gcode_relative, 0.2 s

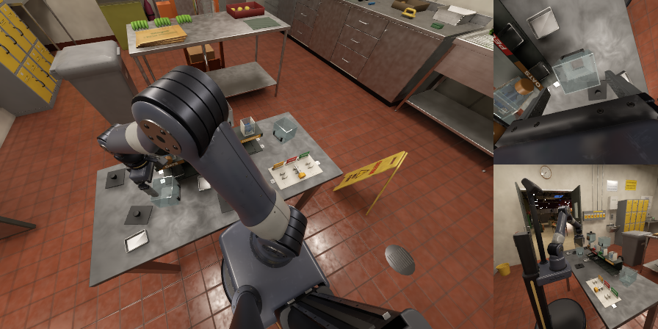R 418 320 197, 0 0 -100, -97 25 0, 110. Base. Head -24 56. Camera 6 127 751, 51 -22 -83, -40 -92 0

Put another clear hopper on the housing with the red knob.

G91 G1 X-1.4 Y5.0 Z-19.8 A0.2 B0.2 C1.9 S109.9
